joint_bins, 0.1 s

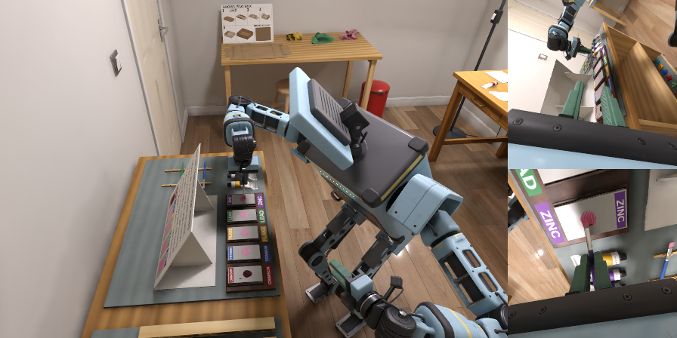R joints 139 67 -92 134 -78 105 6, 371 -311 93, -9 -17 -98, 87 -49 1, 8. L joints 71 72 -25 114 -28 71 -150, 416 231 192, -13 -97 -21, -12 22 -97, 28. Torso joints 258. Base. Camera 887 565 972, -42 -65 -63, -83 55 -1

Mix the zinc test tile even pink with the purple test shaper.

127 127 128 125 127 128 126 16 128 128 128 128 128 128 128 65 128 128 128 128
